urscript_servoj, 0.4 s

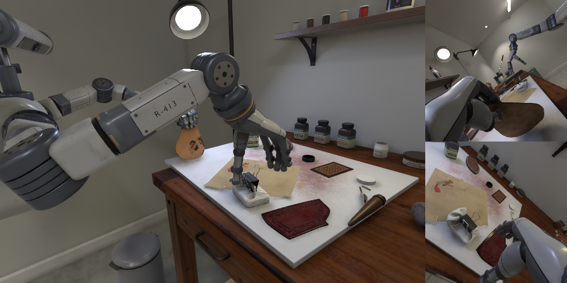R joints -23 90 46 81 91 -78 -8, 412 -501 132, -2 0 -100, 100 -1 -2, 90, tips 15 -6 125, 21 99 125, 4 99 125, -12 100 122, -27 96 106. L joints 106 21 -133 62 -143 -61 -112, 520 -43 125, 1 -71 -70, 1 70 -71, 1, tips 16 -39 122, 21 -55 124, 4 -56 124, -13 -56 121, -28 -56 109. Torso joints 519. Camera 93 -807 334, 55 78 -30, 80 -59 -6
servoj([-0.3973, 1.5701, 0.8082, 1.4184, 1.5943, -1.3540, -0.1460]) # right
rq_move(16) # right
set_thumb([0.015, -0.006, 0.125]) # right
set_index([0.021, 0.099, 0.125]) # right
set_middle([0.004, 0.099, 0.125]) # right
set_ring([-0.012, 0.100, 0.122]) # right
set_little([-0.027, 0.096, 0.106]) # right
servoj([1.8544, 0.3670, -2.3170, 1.0743, -2.5034, -1.0721, -1.9573]) # left
rq_move(251) # left
set_thumb([0.016, -0.039, 0.122]) # left
set_index([0.021, -0.055, 0.124]) # left
set_middle([0.004, -0.056, 0.124]) # left
set_ring([-0.013, -0.056, 0.121]) # left
set_little([-0.028, -0.056, 0.109]) # left
set_torso([0.519])

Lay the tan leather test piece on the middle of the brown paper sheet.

servoj([-0.4343, 1.6463, 0.7660, 1.5338, 1.5309, -1.2712, 0.1526]) # right
rq_move(17) # right
set_thumb([0.015, -0.006, 0.124]) # right
set_ring([-0.012, 0.101, 0.122]) # right
set_little([-0.028, 0.100, 0.105]) # right
servoj([1.9187, 0.2666, -2.2452, 1.1863, -2.3471, -0.7125, -1.9901]) # left
rq_move(255) # left
set_thumb([0.017, -0.049, 0.119]) # left
set_index([0.020, -0.046, 0.121]) # left
set_middle([0.004, -0.052, 0.123]) # left
set_ring([-0.013, -0.055, 0.121]) # left
set_little([-0.027, -0.054, 0.109]) # left
